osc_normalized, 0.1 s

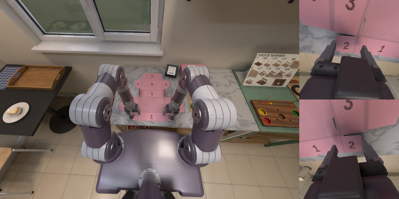R 350 -149 44, -1 6 -100, 0 -100 -6, 80. L 349 140 44, -1 -7 -100, 1 -100 7, 80. Base. Camera 10 2 857, 50 1 -86, 3 -100 0

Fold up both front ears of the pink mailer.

[-0.001, -0.009, -0.049, 0.000, 0.000, 0.000, -0.70, 0.000, 0.011, -0.049, 0.000, 0.000, 0.000, -0.70, 0.000, 0.000, 0.000]
